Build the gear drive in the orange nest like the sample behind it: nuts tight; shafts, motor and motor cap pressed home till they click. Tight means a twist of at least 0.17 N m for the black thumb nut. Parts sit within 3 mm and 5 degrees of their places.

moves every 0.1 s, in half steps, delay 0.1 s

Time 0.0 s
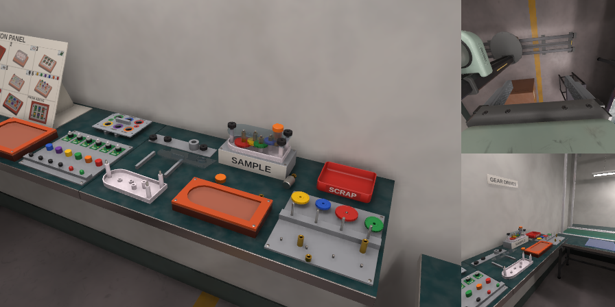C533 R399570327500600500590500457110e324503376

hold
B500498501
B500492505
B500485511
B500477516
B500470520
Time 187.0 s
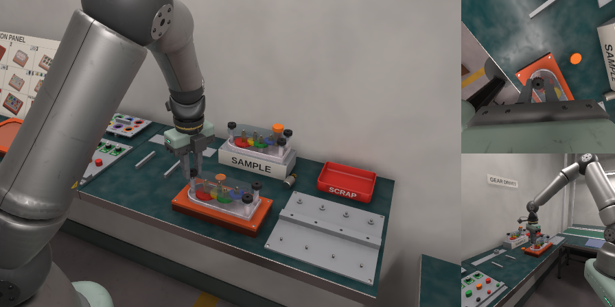C533 R477630429500600500589500546023e470517357

R500500500500608500500e468490515
R500500500500610500500
R500500500500610500500
R499500502500608500500
R500500500500608500500e477494513
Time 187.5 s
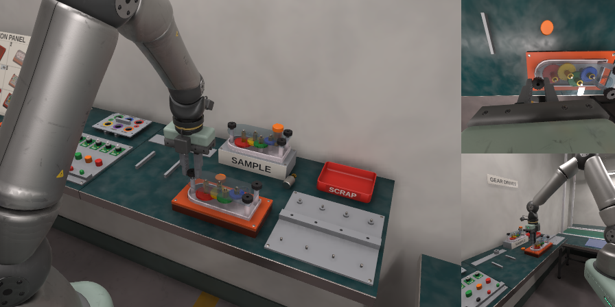C533 R477630429500600500584500446023e460514361

R500500500500608500500
R502500501500608500500
R500500500500610500500
R500500500500610500500e480498511
R500502500500608500500
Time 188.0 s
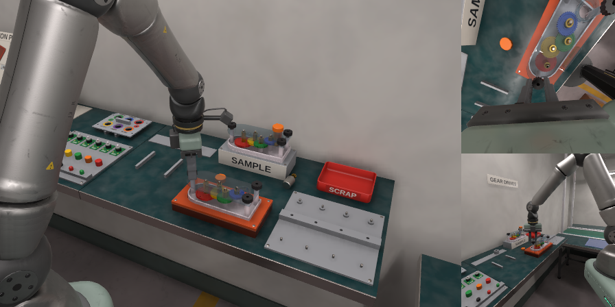C533 R477630429500600500494500400023e454512365

R500502500500608500500
R500502500500610500500
R500502500500610500500
R500502500500608500500e484500509
R500502500500606500500
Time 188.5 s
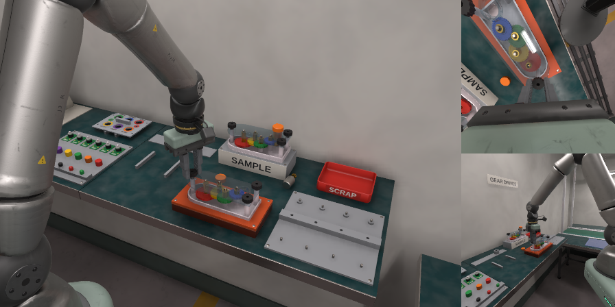C533 R477631429500600500411500455023e448512368

R500502500500602500500
R500502500500590500500
R500502500500554500500
hold
R500500500500502500500
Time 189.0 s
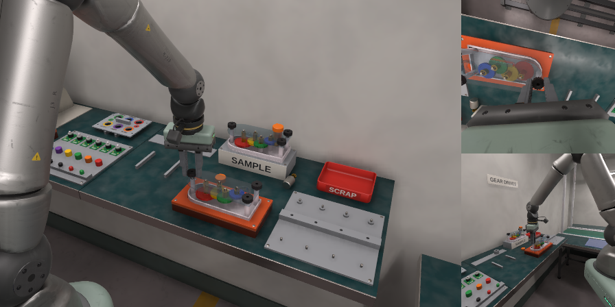C533 R477631429500600500401500517023e444512370

hold
R500500500500492500510
R500500500500456500500
R500500500500418500500e520500489
R500500500500398500500
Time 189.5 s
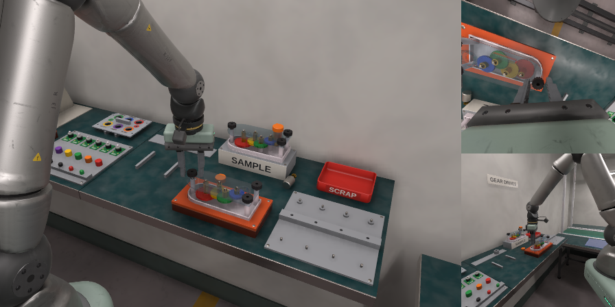C533 R477631429500600500401500485033e446512369

R501500498500388500500
R500500500500384500500
R500500500500384500500e525502488
R500500500500384500500
R500500500500384500500
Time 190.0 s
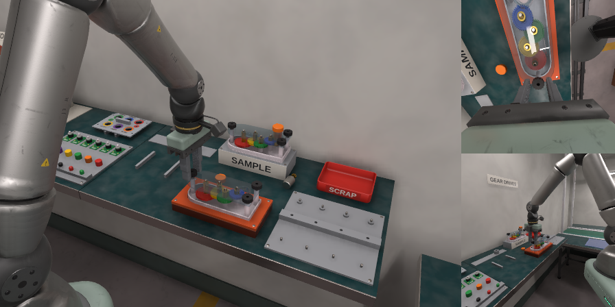C533 R478631429500600500469500405033e452512365

R499500502500384500500
R500500500500386500500e531506487
R500500500500384500500
R500500500500384500500
R500500500498384499500
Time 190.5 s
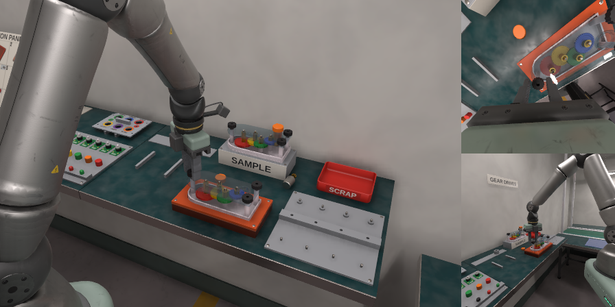C533 R477630429500600501572500431033e459513362

R500500500498384499500e533510486
R500500500500384500500
R501500498499384502500
R500500500500384500500
R500500500500386500500e538516483
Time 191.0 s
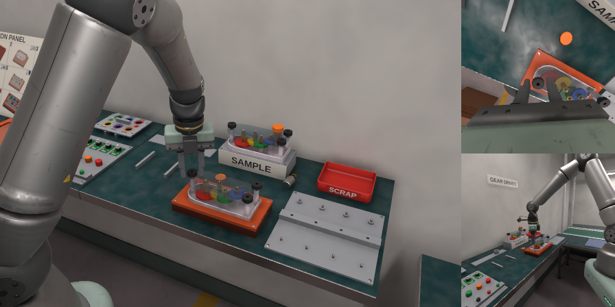C533 R477630429500600500594500535033e468516358

R500500500500386500500
R502500501500384500500
R500500500500384500500e546524483
R498500499500384500500
R500502500500384500500
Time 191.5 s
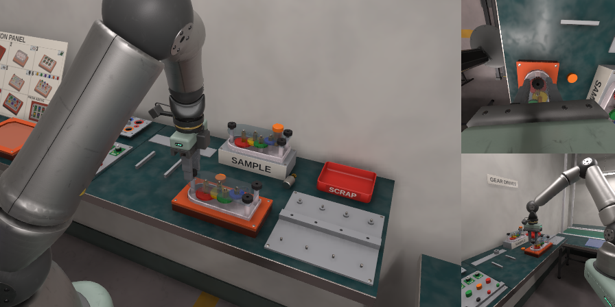C533 R477630429500600500510500600033e481522353

R500502500500386500500e547536484
R500500500500392500500
R500500500500412500486
R500500500500484500500
R500500500500558500500e478482507
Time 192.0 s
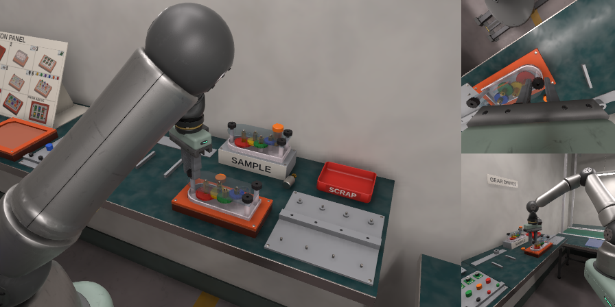C533 R477630429500600500439500579023e489529350

R500500500500594500500
R500500500500606500500
R500500500500610500500
R500500500500610500500e460474516
R500500500500610500500
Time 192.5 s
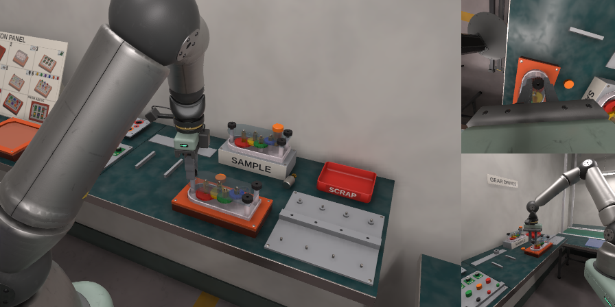C533 R477630429500600500532500595023e478521354

R500500500500608500500
R500500500498608499500
R500500500498608499500e465486515
R500500500500610500500
R500500500500610500500
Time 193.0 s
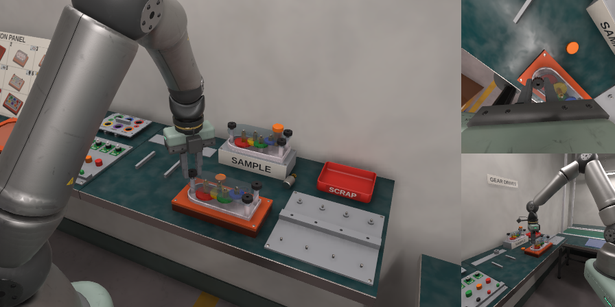C533 R477630429500600500598500519023e467516358

R500500500500608500500
R500500500500608500500
R500500500500608500500e477494513
R500500500500608500500
R500500500500610500500
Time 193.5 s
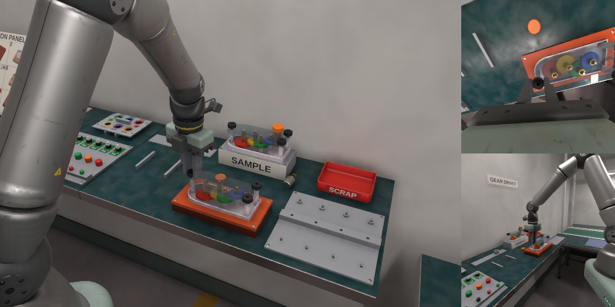C533 R477630429500600500565500424023e459513362

R500502500500610500500
R500502500500608500500e480496511
R500502500500608500500
R500502500500608500500
R500502500500610500500
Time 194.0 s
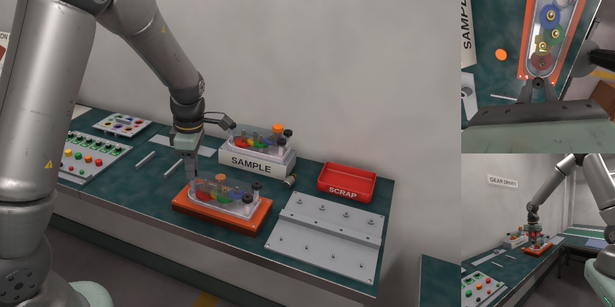C533 R477631429500600500467500406023e452512366

R500502500500610500500
R500502500500608500500e484500509
R500502500500608500500
R500502500500608500500
R500502500500602500500
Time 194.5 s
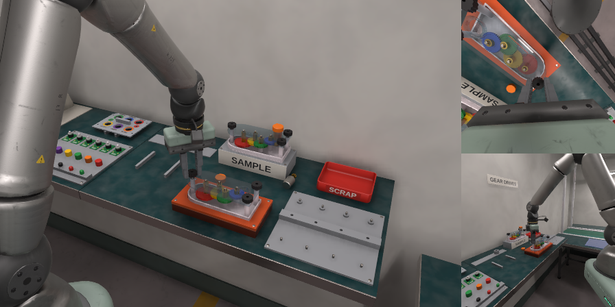C533 R477631429500600500402500482023e446512369

R500502500500590500500
R500502500500554500500
hold
hold
R500500500500460500510e513500495
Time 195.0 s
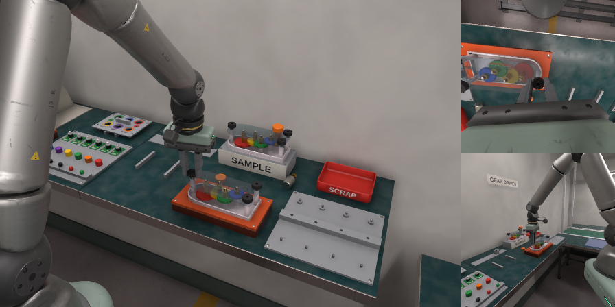C533 R477631429500600500403500525023e444512370

R500500500500418500500
R502500501500400500500
R499500502500394500500
R500500500500392500500e523502487
R501500498500392500500
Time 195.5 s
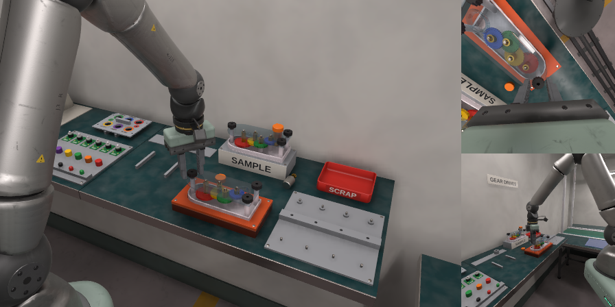C533 R477631429500600500422500438033e449512367

R500500500500392500500
R499500502500392500500
R500500500500392500500e525504488
R500500500500390500500
R500500500500390500500
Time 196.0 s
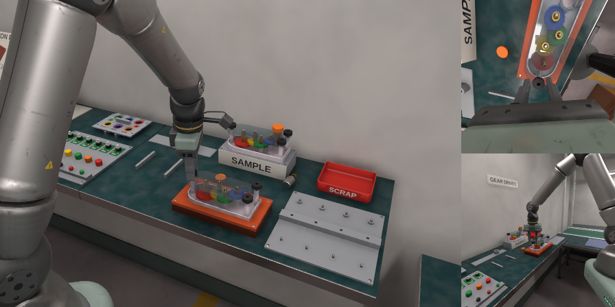C533 R477631429500600500515500401033e455513364

R500500500500392500500
R500500500500392500500e529506486
R500500500498392499500
R500500500498392499500
R500500500500392500500
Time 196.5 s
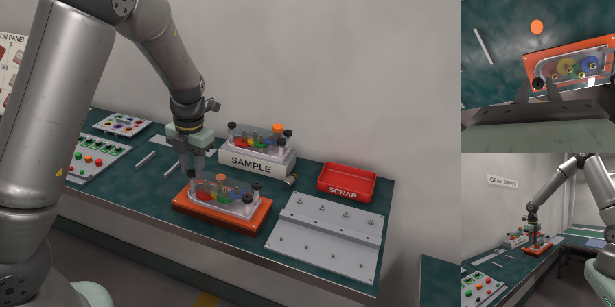C533 R477630429500600500593499463033e462514361

R501500498500392500500e536512483
R500500500500392500500
R500500500500392500500
R498500499500390500500
R500500500500392500500e540520484
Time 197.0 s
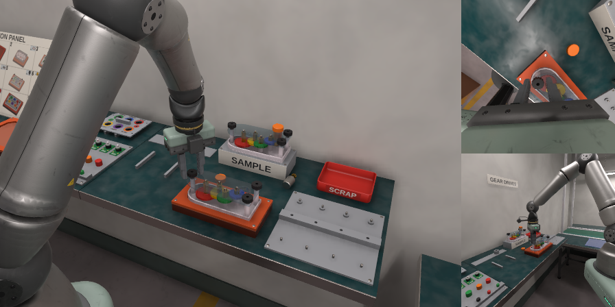C533 R477630429500600500578500563033e471518357

R500500500500392500500
R500500500500392500500
R500500500500392500500
R500500500500392500500e547530484
R500500500500392500500
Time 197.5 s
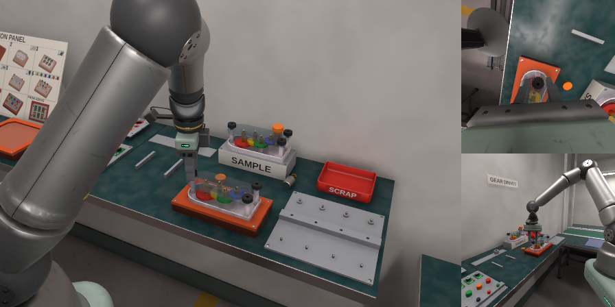C533 R477630429500600500485500599033e483524352

R500502500500398500500
R500502500500418500486
R500500500500488500500
R500500500500560500500e478484507
R500500500500594500500
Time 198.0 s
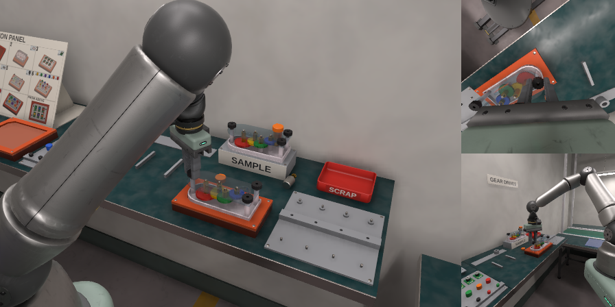C533 R477630429500600500453500589023e487528351

R500500500500606500500
R500500500500610500500
R500500500500610500500e459474518
R500500500498608499500
R500500500498608499500
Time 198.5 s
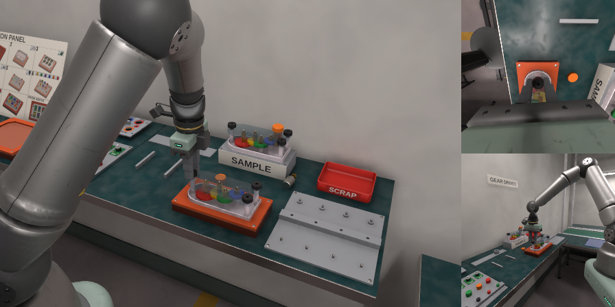C533 R477631429500600500553500585023e475519355

R500500500500608500500
R499500502500608500500e468486515
R499500502500608500500
R500500500500610500500
R500500500500610500500
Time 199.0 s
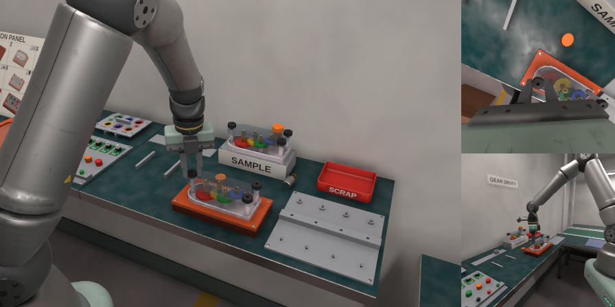C533 R477631429500600500600500496023e465515360

R500500500500608500500e473492511
R502500501500608500500
R502500501500608500500
R500500500500608500500
R500500500501610498500
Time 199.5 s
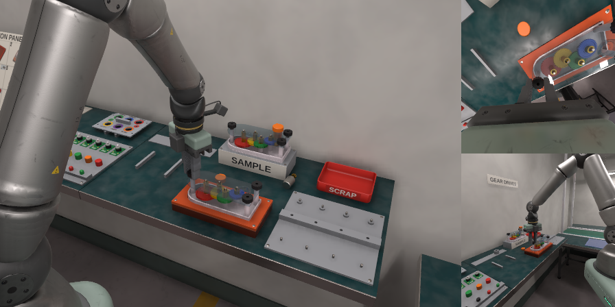C533 R477631429500600500547500412023e457513363

R502500501501610498500e479496510
R502500501500608500500
R500500500500608500500
R500500500500610500500
R500500500500610500500
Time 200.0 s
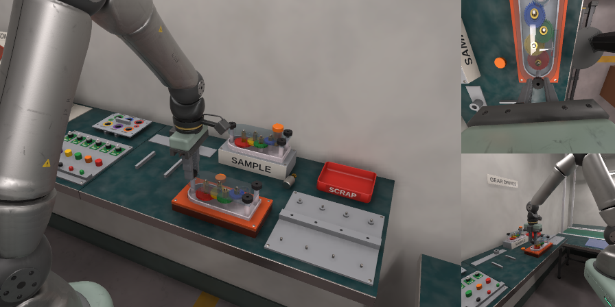C533 R477631429500600500446500416023e451512367

R500500500500608500500e484498509
R500500500500608500500
R500500500500608500500
R500500500500602500500
R500500500500588500500
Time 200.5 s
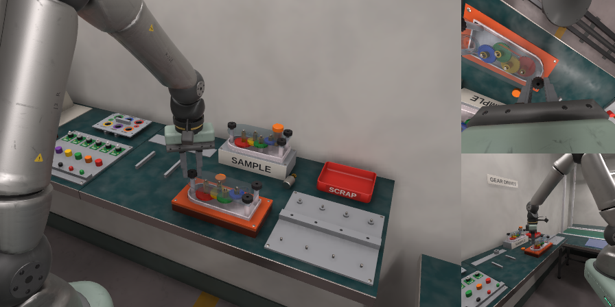C533 R477631429500600500400500503023e445512370

R500500500500552500500
R500500500500518500500
hold
hold
R500500500500460500510e513500492
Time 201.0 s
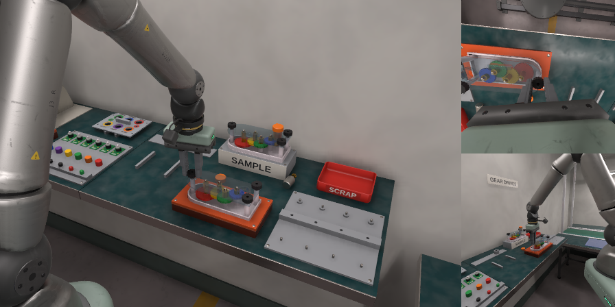C533 R477631429500600500403500526023e444512370

R500500500500420500500
R501500498500402500500
R500500500500394500500
R500500500500390500500
R500500500500390500500e525502488
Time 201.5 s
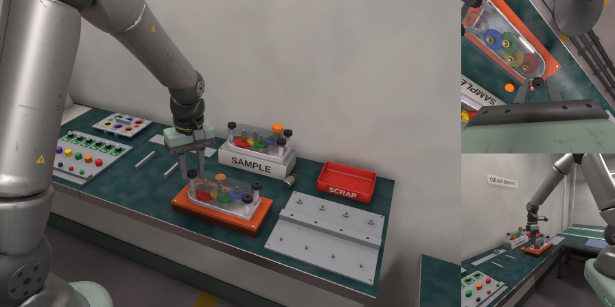C533 R477631429500600500421500439033e449512368

R500500500500392500500
R500500500500392500500
R499500502500392500500
R500500500500392500500e527504489
R501500498500390500500
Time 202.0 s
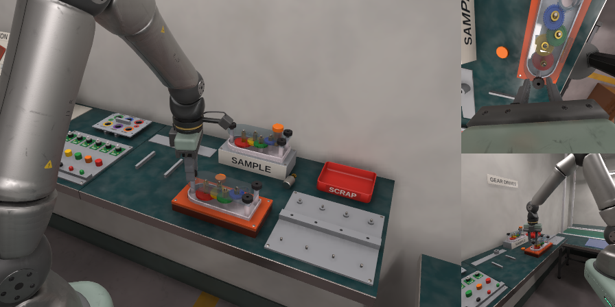C533 R477631429500600500513500401033e455513364

R501502498500390500500
R499500502498392499500
R500500500498392499500e529508486
R500500500500392500500
R501500498500392500500
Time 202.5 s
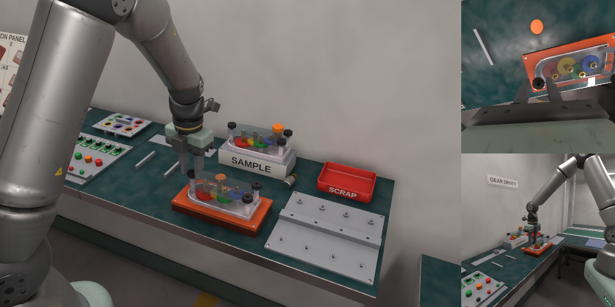C533 R478631429500600500593500462033e462514361

R499500502500392500500
R500502500499390502500e537514484
R500500500500390500500
R500500500500392500500
R500500500500392500500e540518484
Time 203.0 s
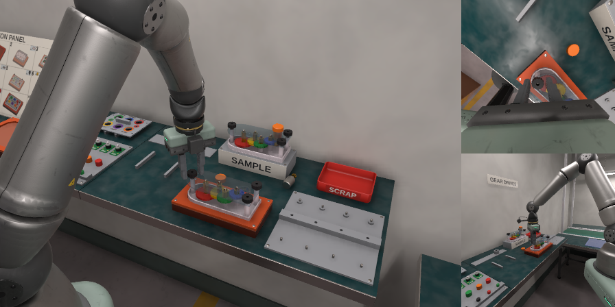C533 R477631429500600500578500562033e471518357

R500500500500392500500
R500500500500392500500
R498500499500392500500e545528484
R500502500500392500500
R500502500500392500500
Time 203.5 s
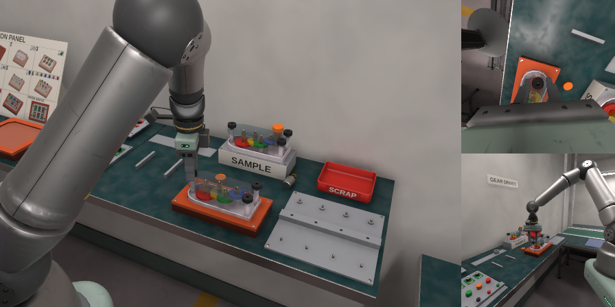C533 R477631429500600500486500599033e483525352

R500500500500398500500
R500500500500418500467e535530488
R500500500500488500500
R500500500500560500500
R500500500500598500500
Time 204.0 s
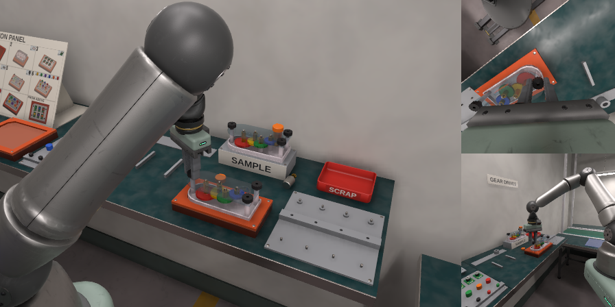C533 R477631429500600500454500589023e487528351

R500500500500610500500e458468515
R500500500500610500500
R500500500500610500500
R500500500500612500500
R500500500498612499500e460480516
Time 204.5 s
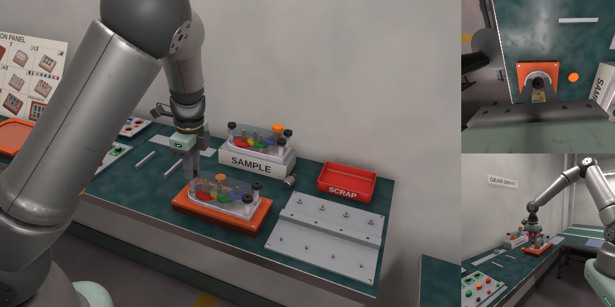C533 R477631429500600500556500583023e475519355

R500500500498610499500
R500500500500610500500
R500500500500612500500
R500500500500612500500e470488516
R500500500500610500500
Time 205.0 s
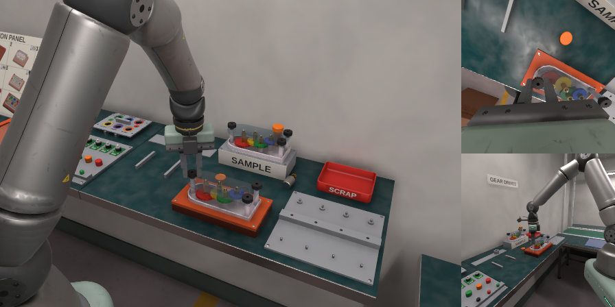C533 R477631429500600500600500491023e465515360

R500500500500610500500
R500500500500612500500
R500500500500612500500e477496513
R500500500500610500500
R500502500500612500500
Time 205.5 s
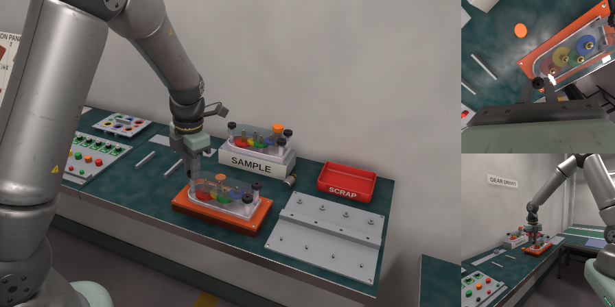C533 R477631429500600500540500408023e457513364

R500502500500612500500
R500500500500612500500
R500500500500606500500e483498508
R500500500500592500500
R500500500500556500500
